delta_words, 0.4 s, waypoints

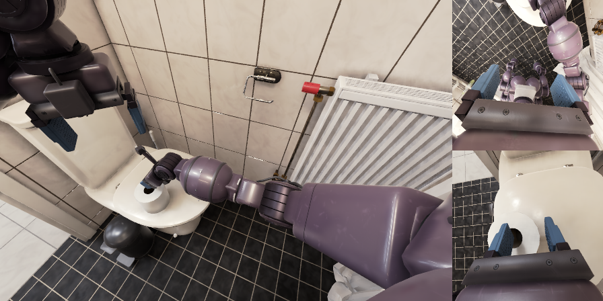R -289 566 381, -65 72 24, 34 0 94, 58. L -195 185 217, 0 100 0, 92 0 38, 94. Camera 691, 0 73 68, 100 0 0

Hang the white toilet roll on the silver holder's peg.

R left 2 down 25 near 1 ccw 2 L right 0
